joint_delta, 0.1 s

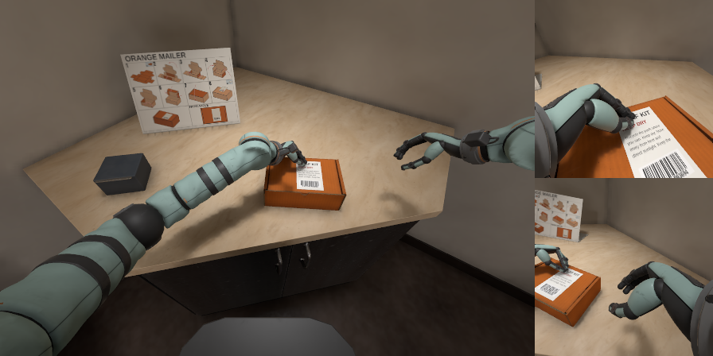R joints 22 91 -19 111 110 -47 53, 470 -330 191, 5 57 -82, 100 -8 0, 28, tips 12 19 104, 18 59 105, 4 60 105. L joints 57 16 -45 77 55 -55 84, 565 -110 95, -5 -70 -72, -100 8 -1, 0, tips 11 -34 104, 19 -40 105, 4 -42 103. Torso joints 317. Base. Head 0 45. Camera 101 -2 535, 67 0 -74, 0 -100 0

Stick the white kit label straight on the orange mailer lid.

R503498498498501497500501t500499500i500500500m500499500 L503501502503504489505501t501496499i500498500m500500501 B500500500
